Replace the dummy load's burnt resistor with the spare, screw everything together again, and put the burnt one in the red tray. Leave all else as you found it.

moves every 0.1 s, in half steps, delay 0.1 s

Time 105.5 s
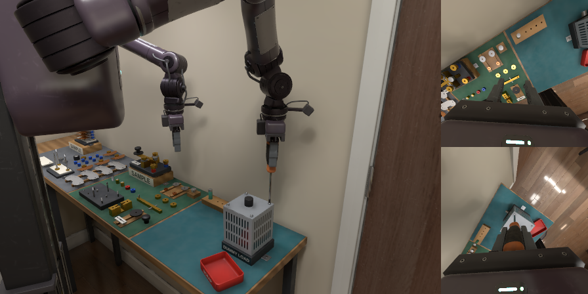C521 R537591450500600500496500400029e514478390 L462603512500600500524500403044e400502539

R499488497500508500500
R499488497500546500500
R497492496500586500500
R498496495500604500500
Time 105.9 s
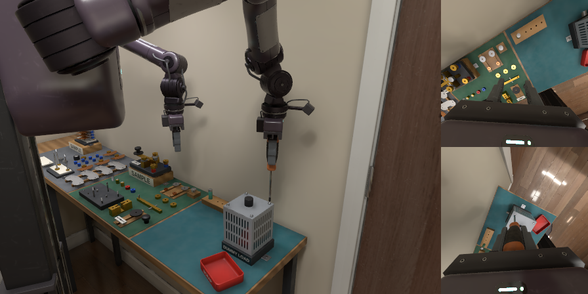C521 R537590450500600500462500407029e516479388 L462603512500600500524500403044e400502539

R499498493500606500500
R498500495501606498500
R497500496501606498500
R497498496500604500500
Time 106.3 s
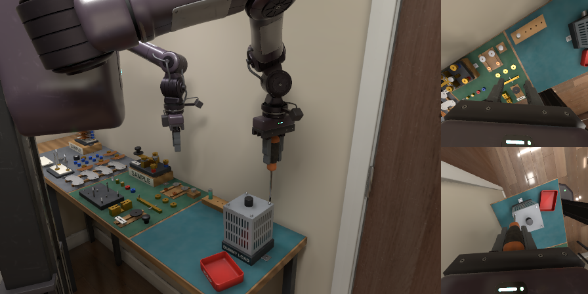C521 R537590450501600500406501465029e519486384 L462603512500600500524500403044e400502539

R496498495502606501500
R496498495502606501500
R496498495500604500500
R497498496500606500500
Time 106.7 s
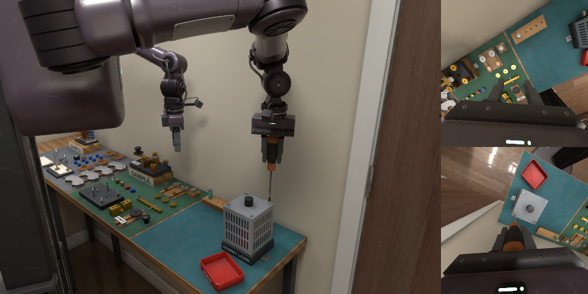C521 R536590450500600500410500543029e521493381 L462603512500600500524500403044e400502539

R497498496500606500500e500514504
R497498496500606500500e497498510
R496498500500606500500e497500510
R495500497500606500500e497502510
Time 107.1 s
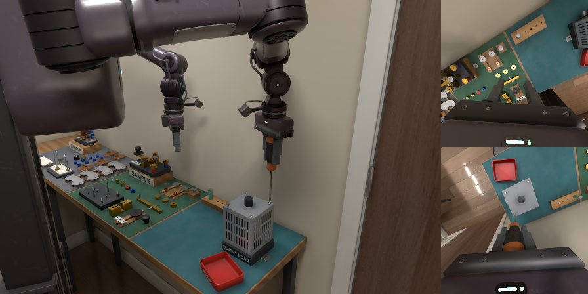C521 R536590450500600500471500596029e522494381 L462603512500600500524500403044e400502539

R495498497500604500500e499502506
R498496499501606498500e498498503
R499498497500606500500e497502510
R497498498500606500500e499506506
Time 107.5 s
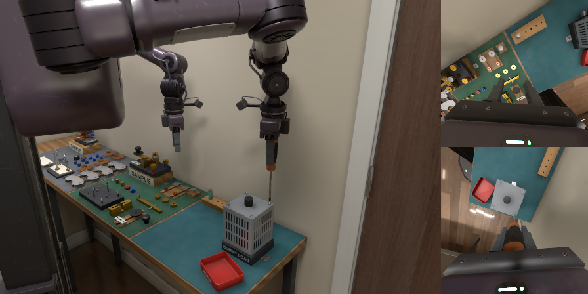C521 R536590450500600500549500587029e522494381 L462603512500600500524500403044e400502539

R498498499500606500500e497500510
R497500498502606501500e499502506
R498496499502606501500e499502506
R499498497500606500500e497504510
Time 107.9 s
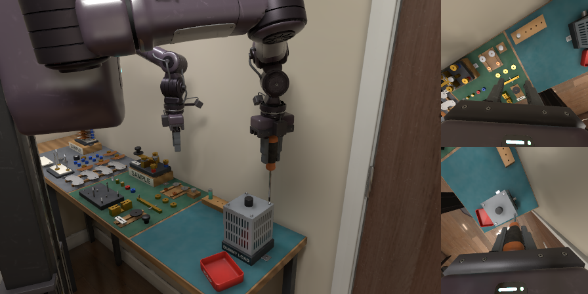C521 R536589450500600500597500523029e522494381 L462603512500600500524500403044e401502539

R499500497500598500500e497506510
R499498497500560500500
R499498497500520500500
hold
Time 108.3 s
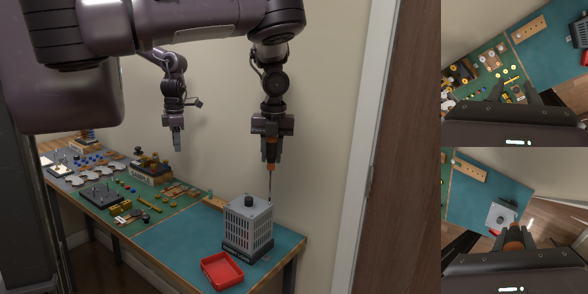C521 R536590450500600500597500476029e522495382 L462603512500600500524500403044e400502539

R497498496
hold
R497506496502498501500
R497512496502488501500
R498510495500450500500
R497504496500412500500e493476512
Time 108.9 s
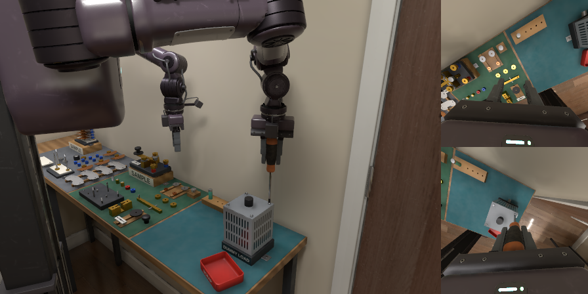C521 R536591450500600500599500486029e521495382 L462603512500600500524500403044e401502539

R496502495501398498500
R496502495501396498500
R497502496498394499500
R497502496500394500500e488470518
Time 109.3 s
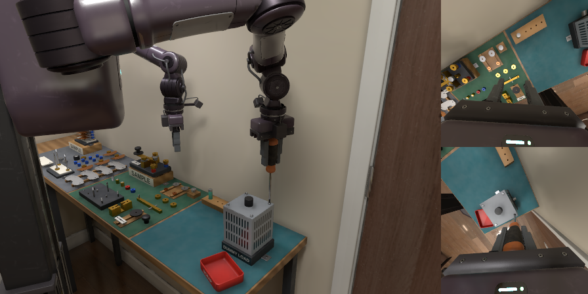C521 R536591450500600501581500559029e520488384 L461603512500600500524500403044e400502539

R498502495500394500500
R498502495500394500500
R498502495501394498500e493490512
R498502495501394498500e499502506
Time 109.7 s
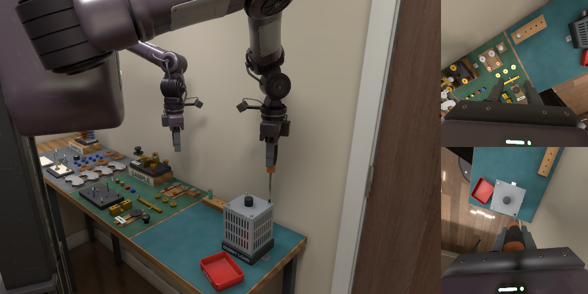C521 R536591450500600500513500599029e518483386 L462603512500600500524500403044e400502539

R500502496500394500500e499506506
R500502496500394500500e498504508
R500502496501394498500e499504506
R499502497501394498500e499506506
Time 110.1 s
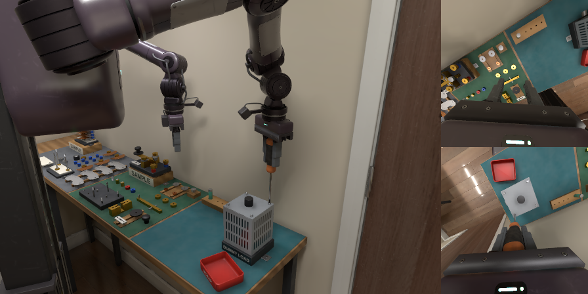C521 R536591449500600500436500577029e518482386 L462603512500600500524500403044e400502539

R501502498500394500500e499506506
R501502498500394500500e498504508
R499502497501394498500e500506504
R499502497501394498500e500506504
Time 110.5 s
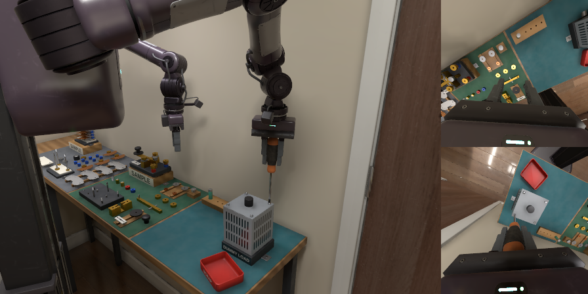C521 R536591450500600500400500507029e517482387 L462603512500600500524500403044e400502539

R501502498500394500500e500508504
R500502500500396500500e499508506
R498502499501396498500
R498502499501394498500e490486515
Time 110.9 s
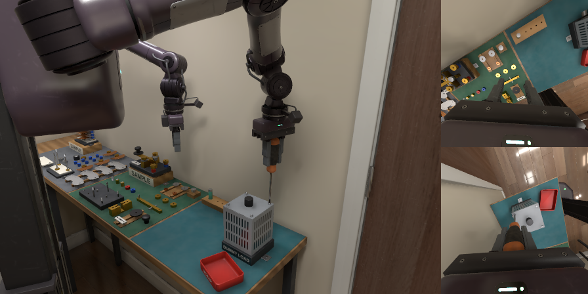C521 R537591450500600500426500432029e517481387 L462603512500600500524500403044e400502539

R498502499500394500500
R498502499500402500500
R497494498501440498500
R497488498501486498500
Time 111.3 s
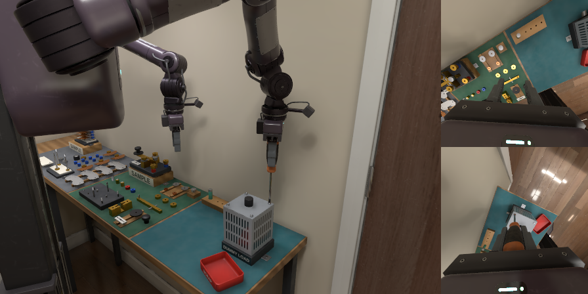C521 R537591450500600500491500400029e514477390 L462603512500600500524500403044e400502539

R499488497500542500500
R498494495500586500500
R499498493500604500500
R501498494502606501500
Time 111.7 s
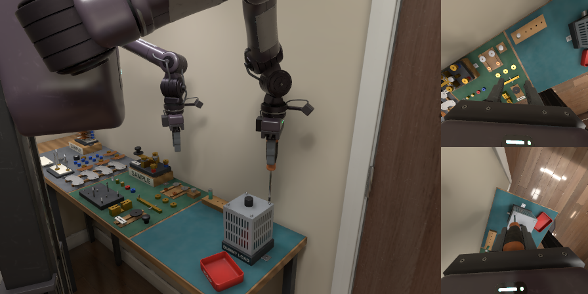C521 R536590450500600500453500412029e517480387 L462603512500600500524500403044e400502539

R497498496502606501500
R497498496500604500500
R498498495500606500500
R496498495500606500500
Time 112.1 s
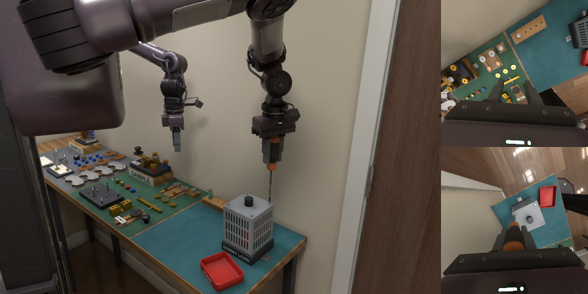C521 R537590450500600500403500474029e520487383 L462603512500600500524500403044e400502539

R496498495500604500500
R497498496500604500500e504518497
R497498496500606500500
R496498495500606500500
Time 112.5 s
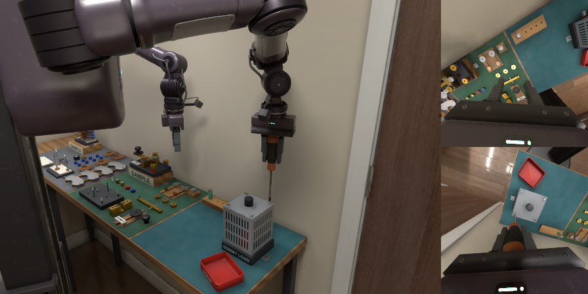C521 R536589450500600500415500553029e521492382 L462603512500600500524500403044e400502539

R495500497500606500500e501516503
R497498498500606500500e498506508
R497496498500606500500e499500506
R497498498500606500500e498496503
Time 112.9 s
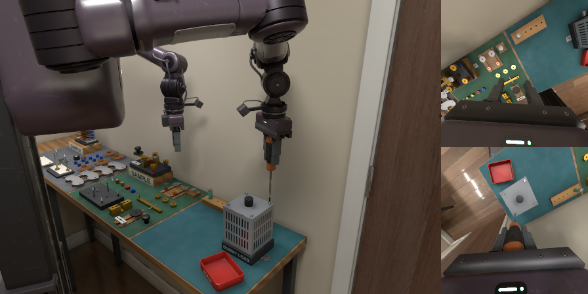C521 R536589450500600500481500598029e522494381 L462603512500600500524500403044e400502539

R497500498500604500500e498504508
R497498498500606500500e497502510
R498496499500606500500e498500508
R498498499500606500500e498504508
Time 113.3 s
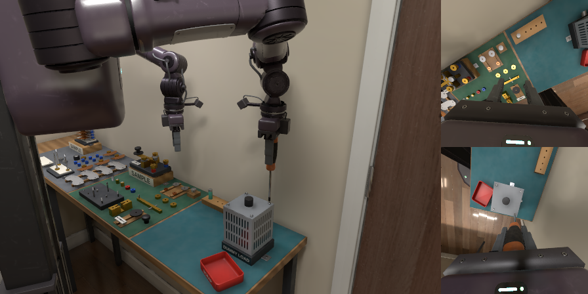C521 R536590450500600500558500581029e522494381 L462603512500600500524500403044e400502539

R499498497500606500500e499500506
R499500497500606500500e499504506
R498498499500606500500e498500503
R498498499500598500500
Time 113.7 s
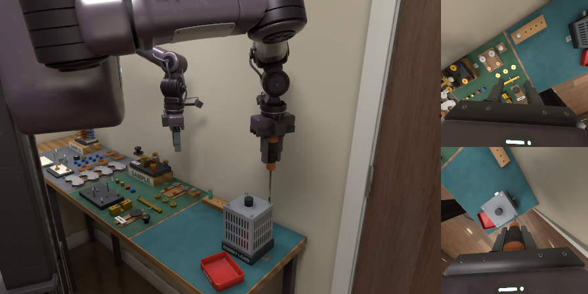C521 R536590450500600500599500513029e521494382 L462603512500600500524500403044e400502539

R499496497500560500500
hold
hold
R497500496500500500500
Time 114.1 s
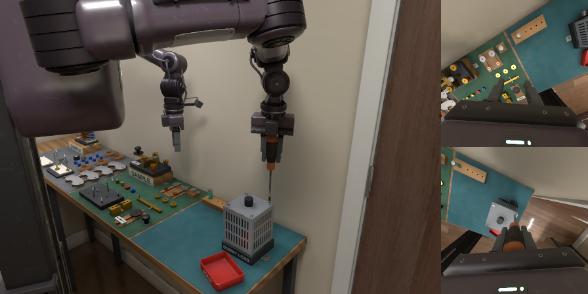C521 R536589450500600500597500476029e522496381 L462603512500600500524500403044e400503539

hold
hold
R497506496501498498500
R497512496501488498500e498500508
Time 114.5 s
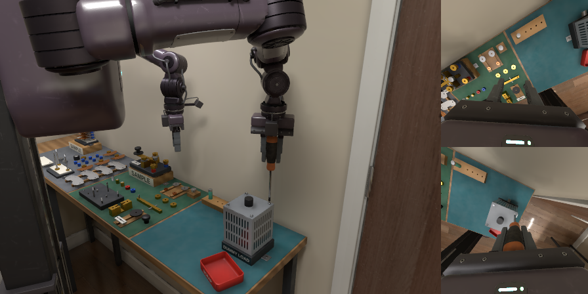C521 R536590450500600500597500476029e522496381 L462603512500600500524500403044e400503539

R497510496500450500500e496488511
R497502496500412500500e494476510
R497502496500398500500
R497502496500396500500
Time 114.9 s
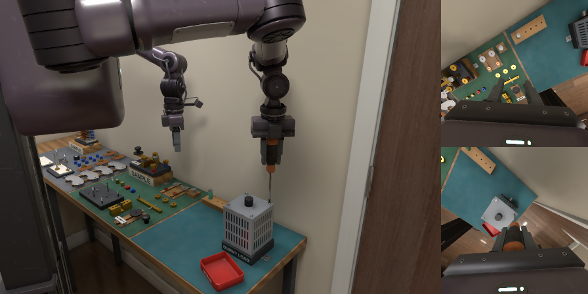C521 R536591450500600500597500523029e521492383 L462603512500600500524500403044e400503539

R497502496500394500500
R497502496500394500500e489470517
R498502495501394498500
R498502495501392498500
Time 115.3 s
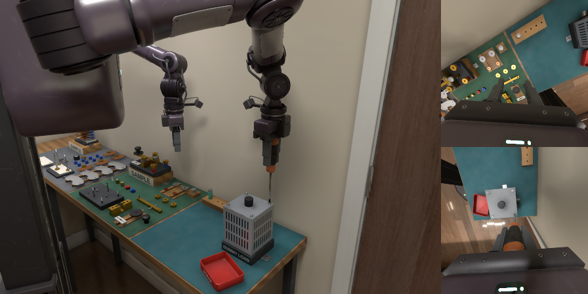C521 R536591450500600500551500586029e519485385 L462603512500600500524500403044e400502539

R498502495500392500500
R500502496500394500500e495496509
R497502496500394500500e500506504
R500502496500396500500e500506504
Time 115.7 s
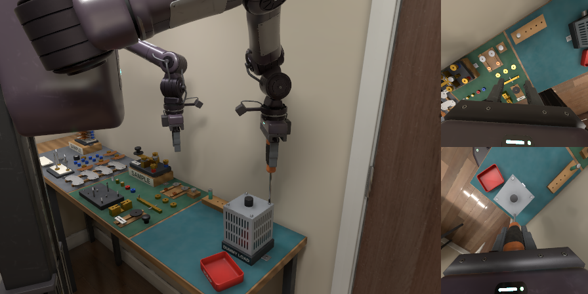C521 R536591450500600500472500596029e518482386 L462603512500600500524500403044e400502539

R500502496501394498500e500506504
R499502497501394498500e500506504
R499502497501394498500e498504508
R499502497500394500500e497504510
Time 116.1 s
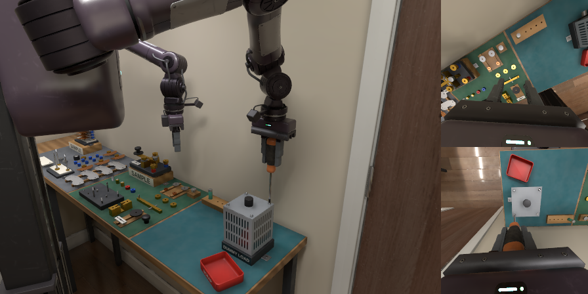C521 R536591450500600500411500546029e518482386 L462603512500600500524500403044e400502539

R501502498500394500500e498504508
R499502497500394500500e499504506
R499502497501394498500e502510505
R498502499501394498500e501508503
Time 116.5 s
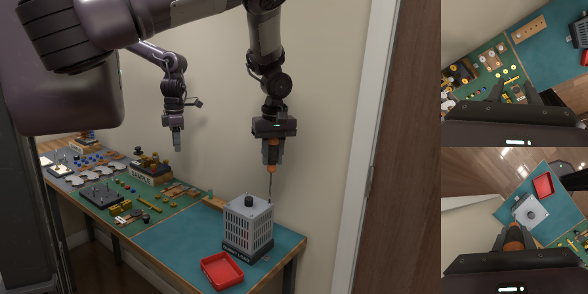C521 R537591450500600500406500467029e517482387 L462603512500600500524500403044e400502539

R498502499500394500500e498506508
R498502499500394500500
R498502499500394500500
R498502499500402500500
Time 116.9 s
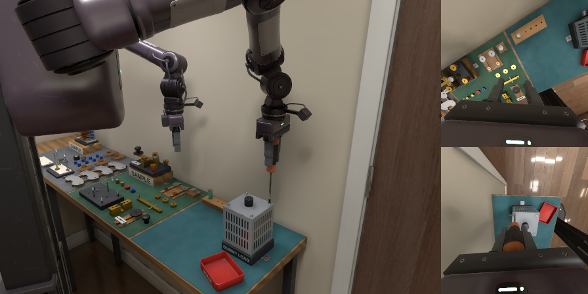C521 R537591450500600500459500409029e516479389 L462603512500600500524500403044e400502539

R497494498501440498500
R497488498501486498500
R499488497500542500500
R500494496500586500500
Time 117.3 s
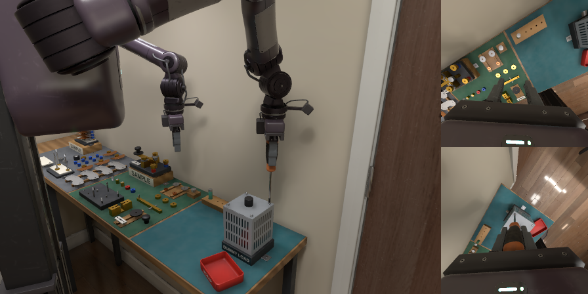C521 R536590450500600500488500401029e515477389 L462603512500600500524500403044e400502539

R498496495500602500500
R498498495502606501500
R498498495502606501500
R498498495500606500500
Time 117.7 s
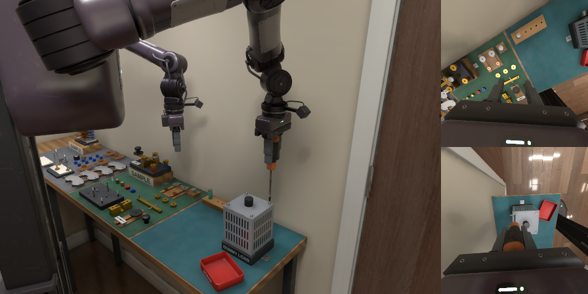C521 R537589450500600501421500438029e519484385 L462603512500600500524500403044e400502539

R497498496500606500500
R496500495500604500500
R496498495500606500500e506524494
R497498496500606500500
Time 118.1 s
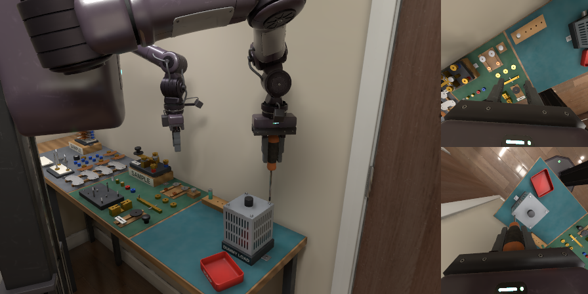C521 R536589450500600500401500515029e521490382 L462603512500600500524500403044e400502539

R497498496500604500500
R496498495500606500500e503518499
R496498495500606500500e500510504
R497500498500604500500e498502508
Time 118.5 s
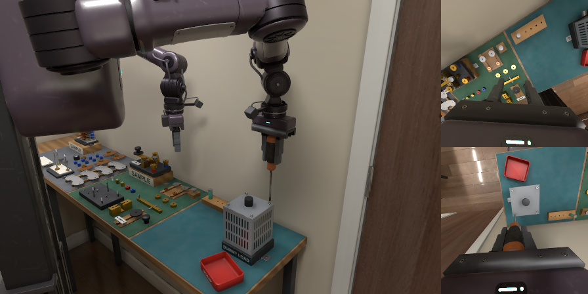C521 R536589449500600500443500582029e522494381 L462603512500600500524500403044e400502539

R497498498500606500500e498504508
R497496498500606500500e498502508
R497498498500606500500e498504508
R498500499500606500500e498504508
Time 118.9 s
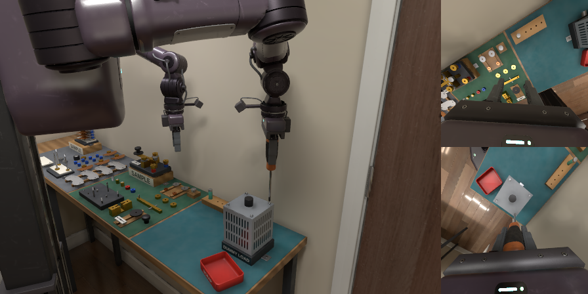C521 R536589450500600500521500598029e522494381 L462603512500600500524500403044e400502539

R498500499500606500500e497496505
R498498499501606498500e498498503
R497496498500606500500e498504508
R497496498502606501500e499506506
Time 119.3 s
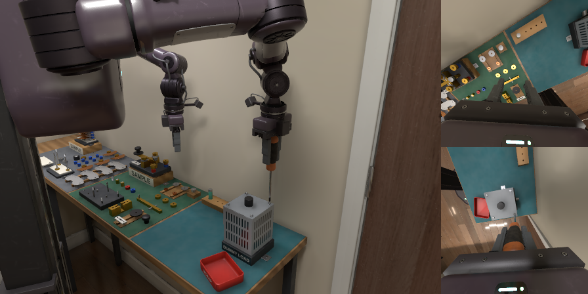C521 R536589450501600500586499552029e522494381 L462603512500600500524500403044e400502539

R499498497500606500500e498502508
R502500497500598500500e497504510
R499498497500560500500
R497498498502520501500
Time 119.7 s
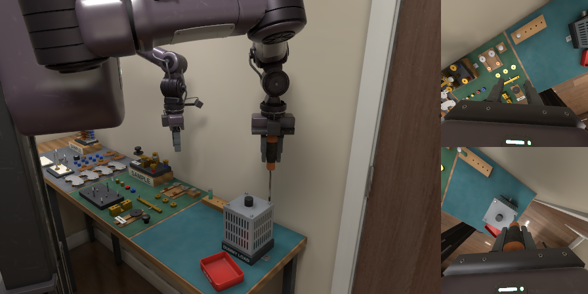C521 R536590450500600500598500480029e522495382 L462603512500600500524500403044e400502539

hold
R497498496500500500500
R497500496
R497506496500496500500
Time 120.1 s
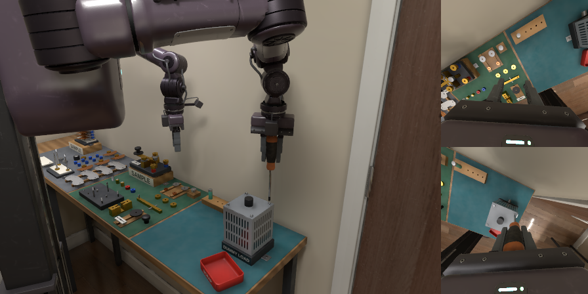C521 R536589450500600500597500476029e522495382 L462603512500600500524500403044e400502539

R497512496500486500500
R497510496500452500500e494490515
R496504495500414500500e493474512
R496502495500398500500
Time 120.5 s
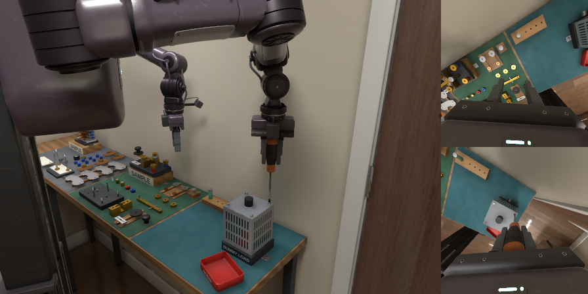C521 R536591450500600500600500502029e521492383 L462603512500600500524500403044e400502539

R497502496500394500500
R498502495500394500500
R498502495500394500500e489472517
R498502495500394500500
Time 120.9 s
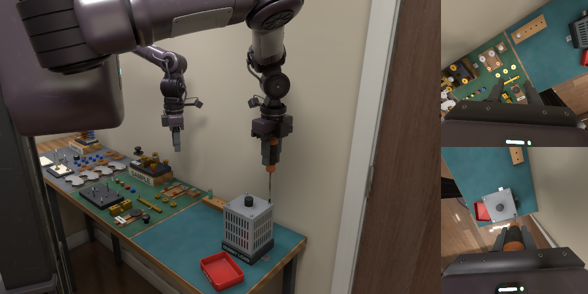C521 R536591450500600500567500574029e519486385 L462603512500600500524500403044e400502539

R498502495501394498500
R498502495501394498500e491486511
R498502495500394500500e496498507
R500502496500394500500e499506506
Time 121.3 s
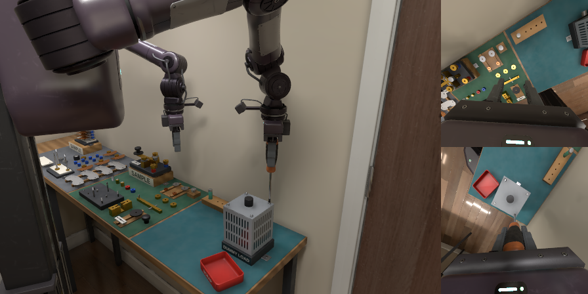C521 R536591450500600500492500600029e518482386 L461603512500600500524500403044e400502539

R500502496500394500500e499504506
R499502497501394498500e498502508
R499502497501394498500e499504506
R499502497500394500500e502514505
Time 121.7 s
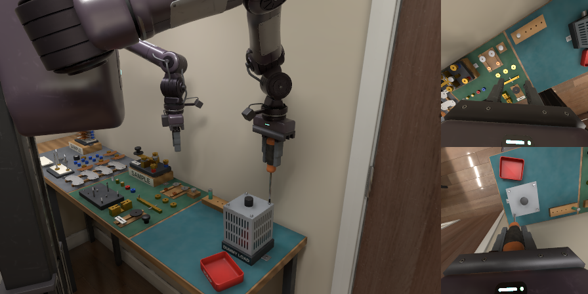C521 R536591450500600500422500563029e517482387 L462603512500600500524500403044e400502539

R499502497500394500500e503514504
R499502497500394500500e499504506
R499502497500396500500e498504508
R499502497500394500500e499506506
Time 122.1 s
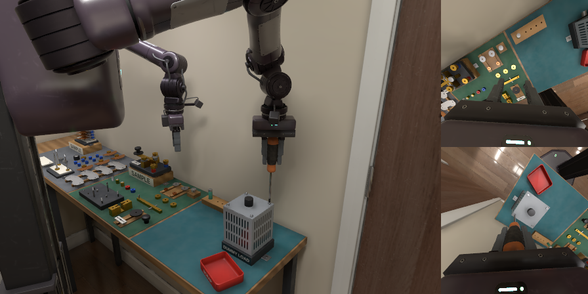C521 R536591450500600500401500487029e517482387 L462603512500600500524500403044e400502539

R499502497500394500500e499506506
R499502497500394500500
R498502499500394500500
R498502499500394500500e486486522
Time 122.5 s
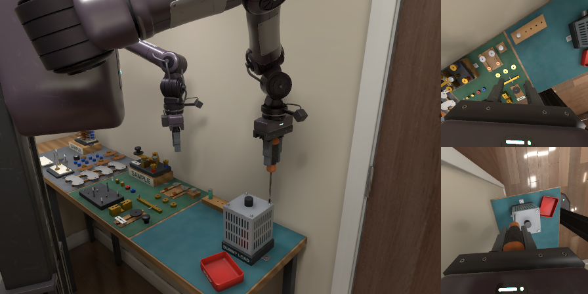C521 R537591450500600500442500419029e516480388 L462603512500600500524500403044e400502539

R498502499500402500500
R497494496500440500500
R497488496501486498500
R499488497500536500500
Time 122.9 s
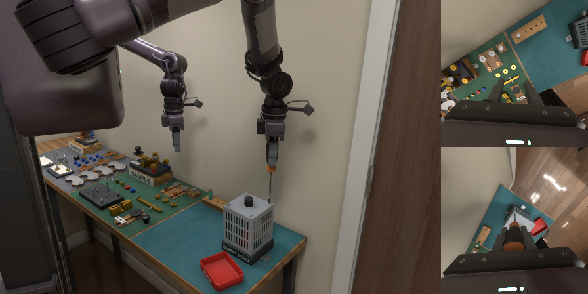C521 R536590450500600500494500400029e514476390 L462603512500600500524500403044e400502539

R497492496500574500500
R498498495500588500500
R500498496500590500500
R498498495500590500500
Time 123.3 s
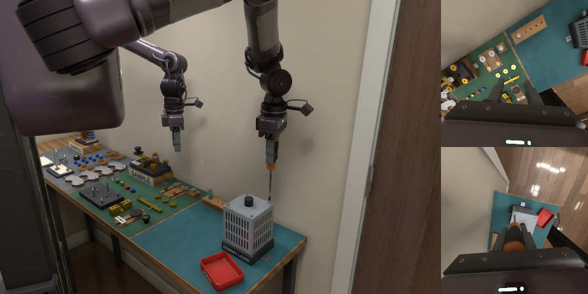C521 R537589450500600500443500418029e517481387 L462603512500600500524500403044e400502539

R498498495501590498500
R497498496501592498500
R497498496500592500500
R496498495502590501500
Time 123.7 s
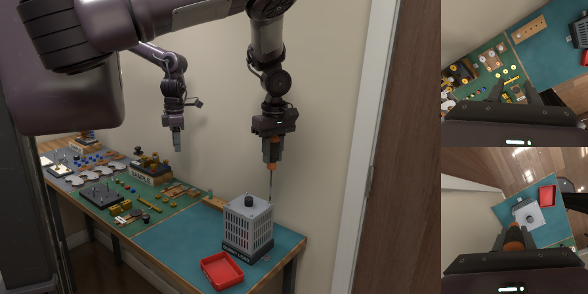C521 R537589450500600500403500475029e520487384 L462603512500600500524500403044e400502539

R496498495502584501500
R498500495500552500500
hold
R498498499500502500500
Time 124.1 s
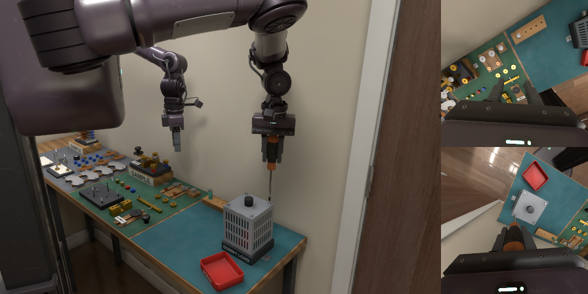C521 R536589449500600500403500524029e521490382 L462603512500600500524500403044e400502539

hold
hold
R497506496500496500500
R497512496500490500500
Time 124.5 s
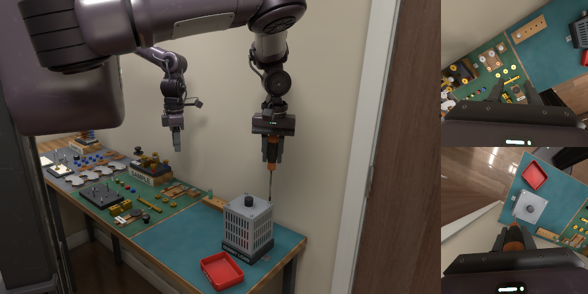C521 R536590450500600500403500524029e521491382 L462603512500600500524500403044e400502539

R499508497501466498500
R499502497501438498500
R499502497500428500500
R499500497500432500500
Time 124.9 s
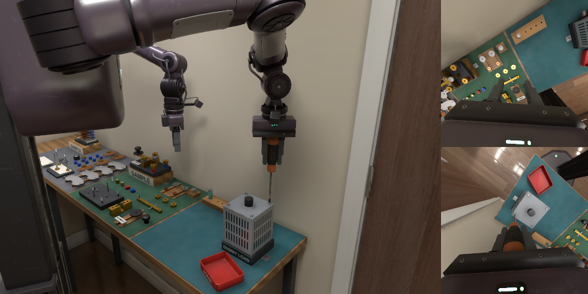C521 R536591450500600500400500491029e520488384 L462603512500600500524500403044e400502539

R499494497500458500500
R499486497500494500500
R497484496500544500500
R497488494500586500500e505514496
